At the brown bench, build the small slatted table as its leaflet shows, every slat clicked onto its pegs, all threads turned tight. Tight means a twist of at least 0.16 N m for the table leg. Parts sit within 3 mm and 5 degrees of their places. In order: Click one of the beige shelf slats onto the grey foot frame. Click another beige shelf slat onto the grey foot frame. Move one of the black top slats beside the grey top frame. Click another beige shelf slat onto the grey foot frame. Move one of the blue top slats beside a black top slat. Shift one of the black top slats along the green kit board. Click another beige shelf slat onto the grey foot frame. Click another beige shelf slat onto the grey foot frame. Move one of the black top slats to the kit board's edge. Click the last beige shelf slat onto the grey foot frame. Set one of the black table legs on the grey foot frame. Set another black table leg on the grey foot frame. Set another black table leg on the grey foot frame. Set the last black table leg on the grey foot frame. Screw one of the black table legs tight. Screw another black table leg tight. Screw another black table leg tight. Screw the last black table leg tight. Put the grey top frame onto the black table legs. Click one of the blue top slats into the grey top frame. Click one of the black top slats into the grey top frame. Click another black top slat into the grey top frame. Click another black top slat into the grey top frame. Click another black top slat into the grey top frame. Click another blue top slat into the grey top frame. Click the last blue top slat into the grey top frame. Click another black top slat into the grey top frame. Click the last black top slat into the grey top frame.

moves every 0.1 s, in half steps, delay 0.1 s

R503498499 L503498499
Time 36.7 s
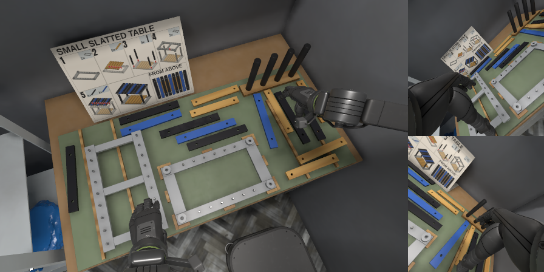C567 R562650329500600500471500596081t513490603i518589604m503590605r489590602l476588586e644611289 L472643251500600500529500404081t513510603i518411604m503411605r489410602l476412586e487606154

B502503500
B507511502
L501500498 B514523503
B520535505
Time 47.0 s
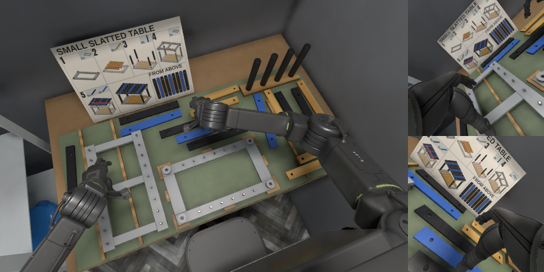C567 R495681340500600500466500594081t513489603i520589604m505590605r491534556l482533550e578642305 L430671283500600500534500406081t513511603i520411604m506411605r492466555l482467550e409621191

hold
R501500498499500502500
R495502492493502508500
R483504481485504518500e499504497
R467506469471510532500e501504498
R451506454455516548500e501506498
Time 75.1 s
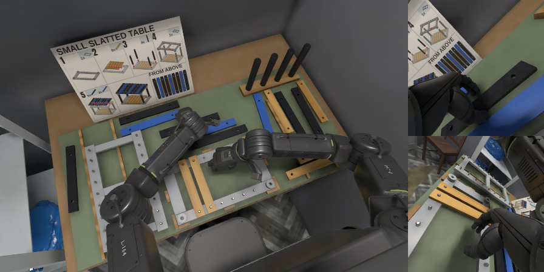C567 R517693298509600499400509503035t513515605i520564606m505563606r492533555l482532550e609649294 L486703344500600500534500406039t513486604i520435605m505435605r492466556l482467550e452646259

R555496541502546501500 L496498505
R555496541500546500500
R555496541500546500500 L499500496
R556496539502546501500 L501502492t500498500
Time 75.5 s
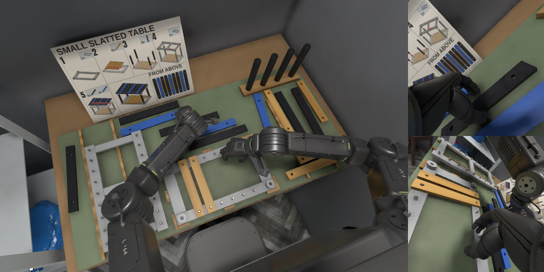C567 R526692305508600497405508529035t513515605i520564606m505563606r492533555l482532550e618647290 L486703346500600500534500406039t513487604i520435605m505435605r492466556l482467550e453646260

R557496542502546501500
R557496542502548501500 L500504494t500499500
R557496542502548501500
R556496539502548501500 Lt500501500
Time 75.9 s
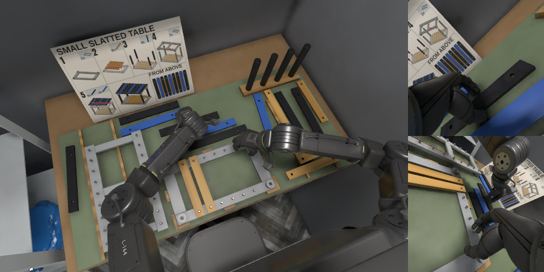C567 R536691313506600496416507554035t513515605i520564606m505563606r492533555l482532550e625644286 L486703345500600500534500406037t513485604i520435605m505435605r492466556l482467550e453646259

R556496539502546501500
R555494541502546501500
R555494541502546501500
R556496539502548501500e520482490
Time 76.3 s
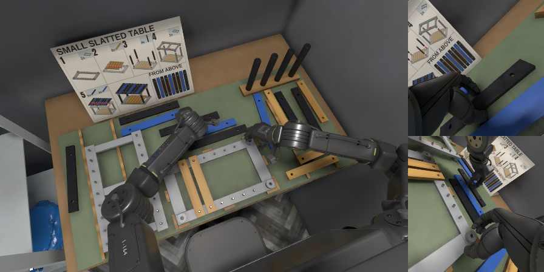C567 R545691320504600495433506574035t513515605i520564606m505563606r492533555l482532550e631642283 L486704345500600500534500406038t513486604i520435605m505435605r492466556l482467550e453646259

R556496539502548501500
R556498539503548499500
R555498541503546499500
R555498541503546499500
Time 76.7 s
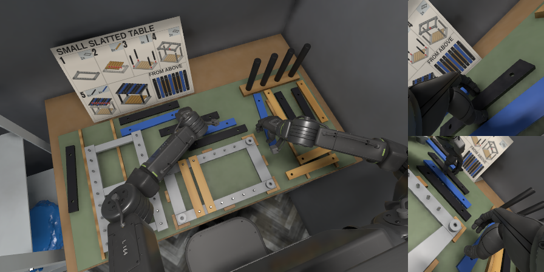C567 R555690327502600495456506590035t513515605i520564606m505563606r492533555l482532550e634639281 L486704345500600500534500406038t513486604i520435605m505435605r492466556l482467550e453646259

R555496541502546501500
R556498539502546501500
R556498539503548499500
R556498539503548499500
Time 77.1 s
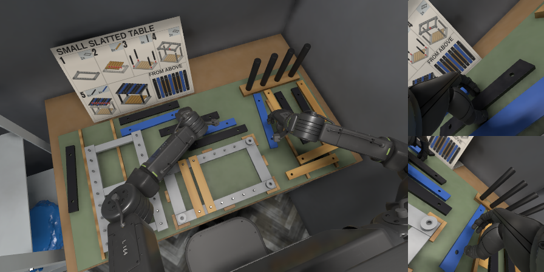C567 R564690334500600495481505598035t513515605i520564606m505563606r492533555l482532550e636637280 L486704345500600500534500406038t513486604i520435605m505435605r492466556l482467550e453646259

R556498539503548499500
R556498539503546499500
R556500539503546499500
R556500539503546499500
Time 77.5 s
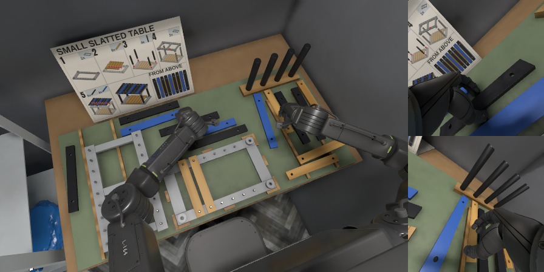C567 R573690341499600496508504600035t513515605i520564606m505563606r492533555l482532550e637637279 L486704345500600500534500406038t513486604i520435605m505435605r492466556l482467550e453646259

R555500541503548499500e490504509
R555500541501548498500e491494518
R553500541501546498500e494474530
R553500541501546498500e496454541
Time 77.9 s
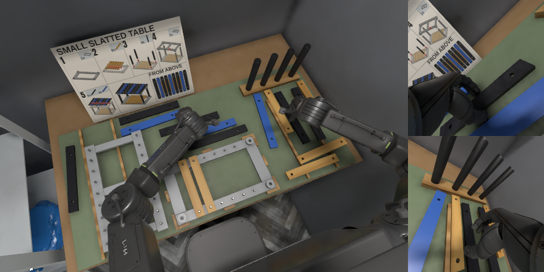C567 R583691348499600497535503594035t513515605i520564606m505563606r492533555l482532550e636638280 L486704345500600500534500406038t513486604i520435605m505435605r492466556l482467550e453646259

R556498539503546499500e494444545
R558498540503548499500e493442544
R558498540503548499500e486448544
R556498539501548498500e482452543
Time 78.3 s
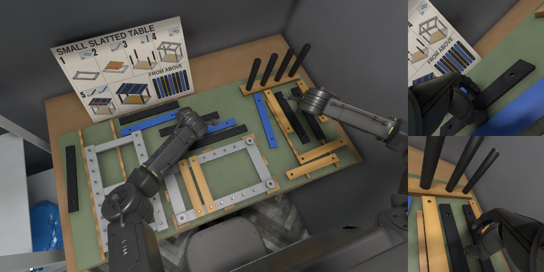C567 R592691355498600498559503581035t513515605i520564606m505563606r492533555l482532550e635629287 L486704345500600500534500406038t513486604i520435605m505435605r492466556l482467550e453646259

R556498539501546498500e479460539
R556498539501546498500e476464538
R555498541501546496500e469470538
R555498541501546496500e465478538
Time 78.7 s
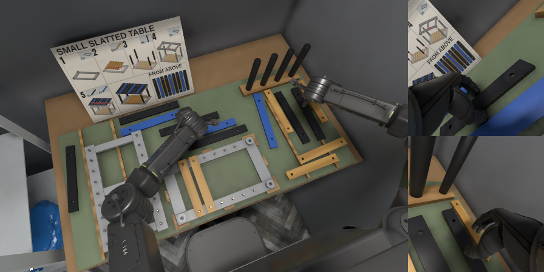C567 R601691362498600499578502562035t513515605i520564606m505563606r492533555l482532550e632622293 L486704345500600500534500406038t513486604i520435605m505435605r492466556l482467550e453646259

R552498538503544497500e464486536
R547502534503540499500e466492530
R536512524503532499500e467496526
R524522515501522498500e468498523
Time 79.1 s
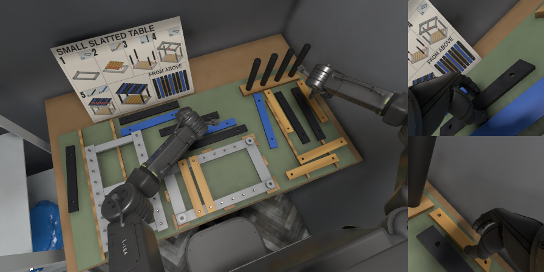C567 R610692369499600500591501541035t513515605i520564606m505563606r492533555l482532550e627619299 L486704345500600500534500406038t513486604i520435605m505435605r492466556l482467550e453646259

R512520507
hold
Li501501500
hold
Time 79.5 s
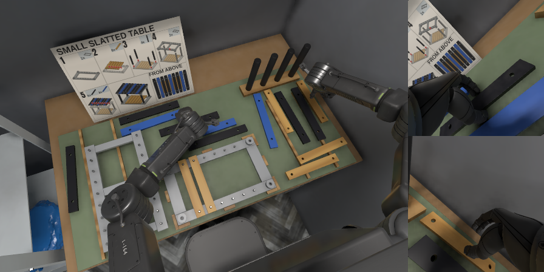C567 R613695371500600500594500534035t513515605i520564606m505563606r492533555l482532550e624619302 L486704345500600500534500406038t513486604i520435605m505435605r492466556l482467550e453647259

hold
hold
Li499500500
R495498496 L499498496
L500498494
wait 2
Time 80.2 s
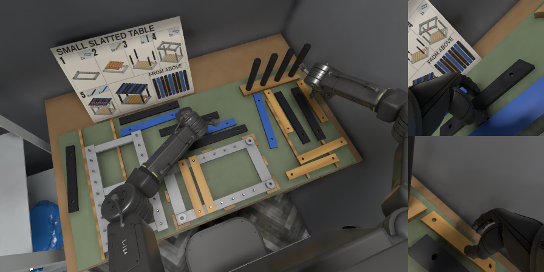C567 R612695371500600500594500535035t513515605i520564606m505563606r492533555l482532550e623619302 L486704345500600500534500406038t513486604i520436605m505435605r492466556l482467550e453647259

hold
R497512497t500499500i500501500m500501500 L499498497500502500500t500498500i500502500m500502500
R496528494e485506507 Lt500495500i500505500m500504500
R496540494e476510513 L499498497500504500500m500504500
R497538497 Lt500496500i500505500m500504500
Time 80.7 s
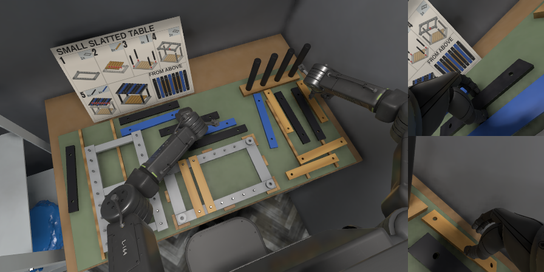C567 R612697371500600500594500535037t513515605i520564606m505564606r492533555l482532550e623619302 L486704344500600500533500406034t513484604i520438605m505437605r492466556l482467550e453647259

R499526497 L499500497500504500500t500497500i500504500m500504500
L499500497500504500500t500501500i501500500m500504500
R505502498 Li500499500m500504500
R508498501 L499500497502504501500t500493499i500504499m500502499l500500499
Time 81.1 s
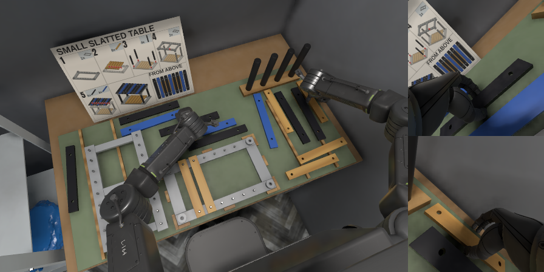C567 R612702371500600500594500535037t513514605i520564606m505564606r492533555l482532550e620621303 L486704345500600500531500405028t513482604i520441605m505441605r492466556l482467550e452646259

R512498502 L499498497502504501500t501483496i499508498m500504498r500500497l500500498
R510498502i500500499 L499498497500504500500t502477494i499511498m499507497l501500498
R508498501 L499498497500504500500t501479494m499508497l501500498
L499498497500504500500i499511497m500509497r500500498l501500498
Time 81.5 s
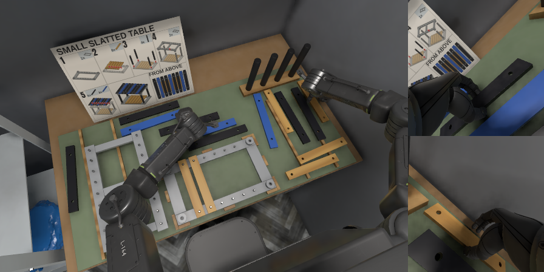C567 R613703371500600500594500535038t513514605i520564606m505564606r492533555l482532550e620621303 L486704344500600500529500404025t513480604i520442605m505442605r492466553l482467549e452646259

R497498497t500501499 Lr500500498
R491500495 Lr500500498l500500498
R491504495
R494504494 Lt502480494m499509497r500500498l500500498
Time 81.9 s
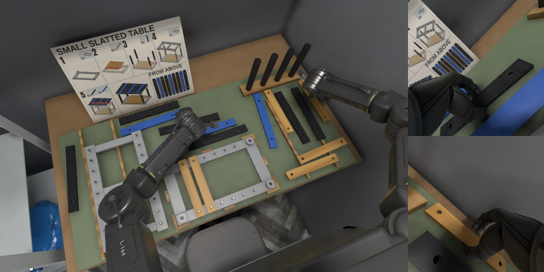C567 R613703371500600500594500535037t513515604i520564605m505564606r492533555l482532550e620621303 L486704344500600500528500404025t513480604i520443605m506442605r492466551l482467547e451646258

hold
hold
R499498497 Lr500499498l500499499
hold
hold
